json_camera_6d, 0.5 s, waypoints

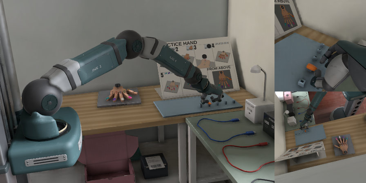R 340 53 1511, 2 72 70, 98 -15 12, 11, tips 18 29 106, 18 65 107, 6 43 74. Base. Camera 591, -6 -94 -32
{"arm": {"position": [0.340, 0.053, 1.511], "rotation": [-0.196, -0.682, 0.705, 0.980, -0.154, 0.123], "gripper": 0.011, "thumb": [0.018, 0.029, 0.106], "index": [0.018, 0.065, 0.107], "middle": [0.006, 0.043, 0.074]}, "base": [0.000, 0.000, 0.000]}

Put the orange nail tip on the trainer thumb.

{"arm": {"position": [0.336, 0.059, 1.538], "rotation": [-0.190, -0.705, 0.684, 0.982, -0.149, 0.119], "gripper": 0.011, "thumb": [0.018, 0.028, 0.106], "index": [0.018, 0.065, 0.107], "middle": [0.006, 0.044, 0.074]}, "base": [0.000, 0.000, 0.000]}
